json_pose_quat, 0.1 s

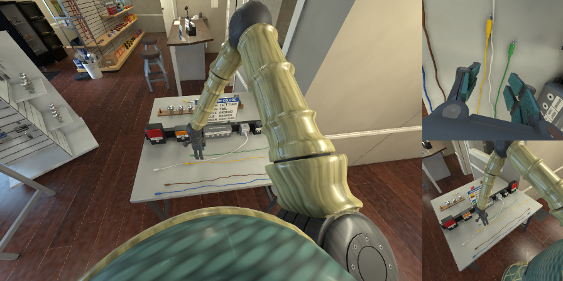R 676 -216 91, 5 -10 -99, 88 -47 9, 60. Base. Camera 122 -35 843, 61 -29 -74, -43 -90 0
{"arm": {"position": [0.676, -0.216, 0.091], "rotation": [0.053, 0.857, 0.512, -0.004], "gripper": 0.060}, "base": [0.000, 0.000, 0.000]}

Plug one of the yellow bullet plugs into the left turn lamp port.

{"arm": {"position": [0.681, -0.162, 0.076], "rotation": [0.012, 0.830, 0.557, -0.003]}}
